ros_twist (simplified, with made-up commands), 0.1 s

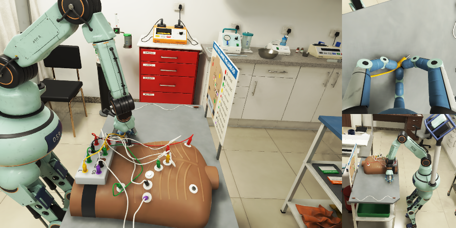R 376 58 4, -7 49 -87, 81 54 24, 10, tips 0 -13 131, 14 8 132, -8 6 132. Base. Camera 538 -828 631, 5 86 -50, 100 -2 6

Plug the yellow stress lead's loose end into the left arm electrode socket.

twist: {linear: {x: 0.000, y: -0.001, z: 0.024}, angular: {x: 0.00, y: 0.00, z: 0.00}}
gripper: {position: 0.000}
thumb: {thumb_x: 0.000, thumb_y: 0.000, thumb_z: 0.000}
index: {index_x: 0.000, index_y: 0.000, index_z: 0.000}
middle: {middle_x: 0.000, middle_y: 0.000, middle_z: 0.000}
cmd_vel: {linear: {x: 0.000, y: 0.000}, angular: {z: 0.00}}
